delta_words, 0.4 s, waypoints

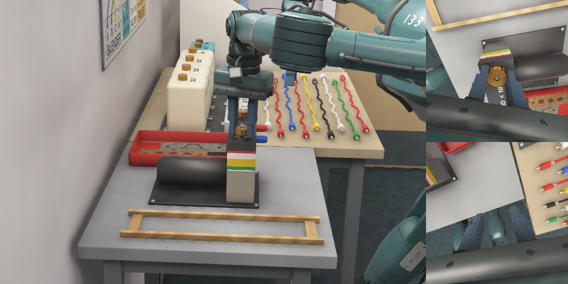R 190 425 1596, 0 100 -1, 20 1 98, 42. L 66 464 1336, 0 100 0, -90 0 44, 27. Base. Camera 626, 1 35 94, 100 -1 0

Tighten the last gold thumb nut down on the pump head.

R right 0 tipaway 0 L cw 43 close 27 B500500500
